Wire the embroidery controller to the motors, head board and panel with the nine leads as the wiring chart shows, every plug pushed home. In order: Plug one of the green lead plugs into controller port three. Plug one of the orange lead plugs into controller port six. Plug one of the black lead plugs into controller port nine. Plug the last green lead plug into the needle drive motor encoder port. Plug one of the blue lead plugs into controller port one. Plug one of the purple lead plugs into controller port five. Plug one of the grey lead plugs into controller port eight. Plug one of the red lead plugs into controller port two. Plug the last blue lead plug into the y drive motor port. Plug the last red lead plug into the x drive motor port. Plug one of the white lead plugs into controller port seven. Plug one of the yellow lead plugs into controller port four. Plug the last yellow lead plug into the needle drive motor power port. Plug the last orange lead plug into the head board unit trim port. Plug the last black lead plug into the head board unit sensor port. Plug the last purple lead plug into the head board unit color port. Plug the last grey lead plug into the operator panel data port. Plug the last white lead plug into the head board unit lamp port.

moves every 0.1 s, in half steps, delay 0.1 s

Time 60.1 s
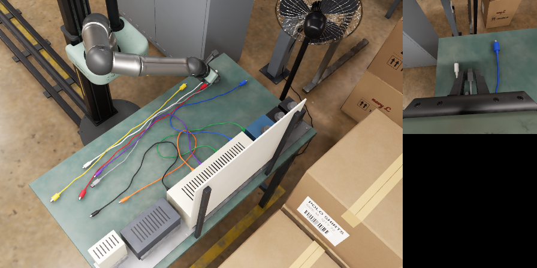C559 R538841530549574545567500426021e431763476

R501542503500502500500
R501538503
R499528502
R500518500
R500508500
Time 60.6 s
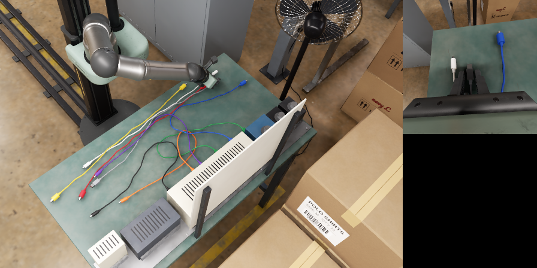C559 R538851530550574545566500425021e434766475

hold
hold
R500500500500500500479
hold
hold
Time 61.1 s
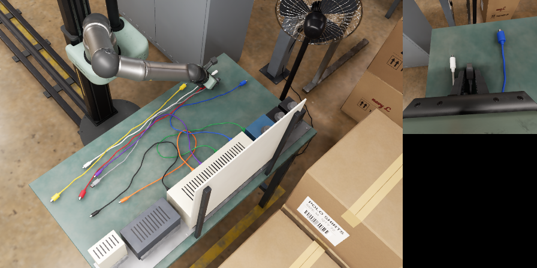C559 R538852530550574545566500425014e434766475

hold
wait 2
R500486500
R503466499
R511444493500504500500
R519426484500510500500
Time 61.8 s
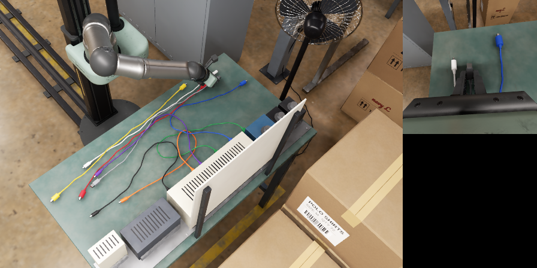C559 R539845530550574544565500424014e433763477

R516412463500516500500
R506410443500522500500e453454517
R487426419501528498500e438460513
R471448400501534498500e427462513
R460466389500536500500e426468515
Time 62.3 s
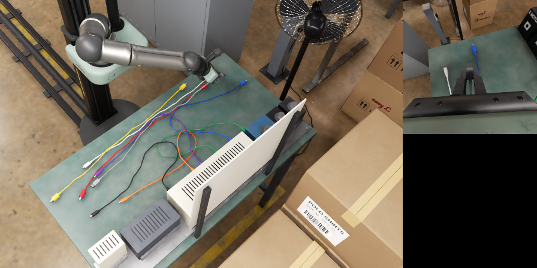C559 R539825514558574533549500413014e423753481

R454480389500534500500
R450484388500534500500
R448486387500536500500
R450488388500536500500
R451492386498536499500
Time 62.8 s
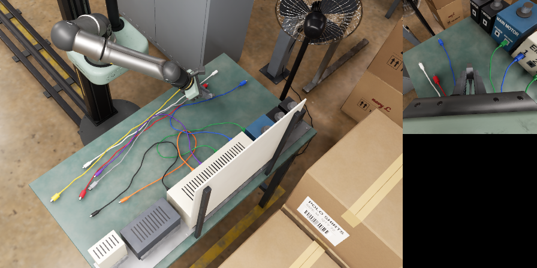C559 R526820483566574512517500401014e404745485

R449498385500536500500
R449502385500538500500
R449508385500538500500
R449514385498538499500
R449518385498538499500
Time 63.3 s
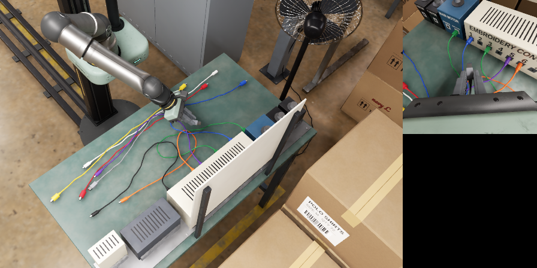C559 R510821448566574485478500402014e396741491

R448520387500540500500
R450520388499540502500
R450522388499540502500
R456532390498540499500
R463544397498540499500
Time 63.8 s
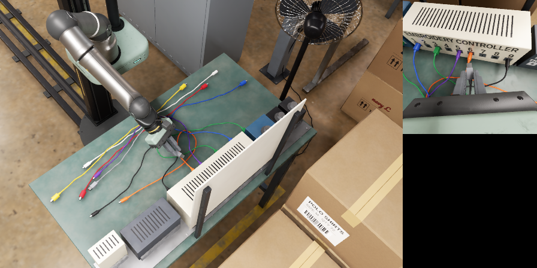C559 R496827417556574462443501418014e403740490

R485558424499534502500
R507564453499526502500
R520552469497516501500
R522532476498508499500
R513516488500504500500
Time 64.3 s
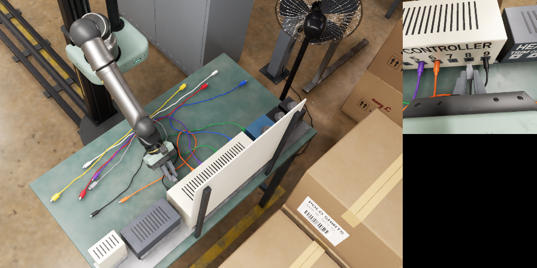C559 R496840403547573451428500431014e419744487

hold
hold
hold
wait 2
R502502501
hold
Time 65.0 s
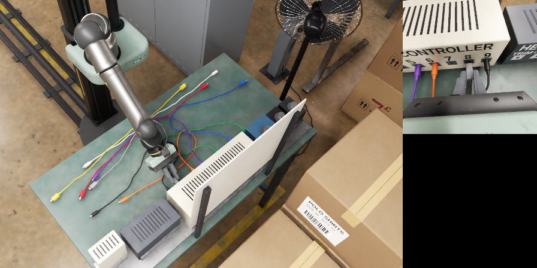C559 R497842402546573450427500432014e422745487

hold
hold
R503500499
R507500494
R508500490
R510500489
